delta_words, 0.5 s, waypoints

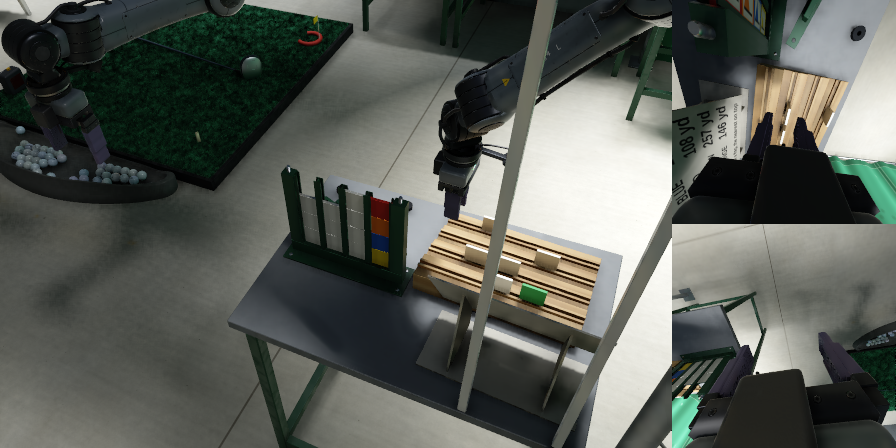R -512 665 859, 0 100 0, -90 0 43, 94. L 187 817 822, 1 100 0, 46 -1 89, 32. Base. Camera 1022, -4 72 69, 100 6 0

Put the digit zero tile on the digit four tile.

R right 0 L right 55 down 98 near 6 cw 1 B500500500
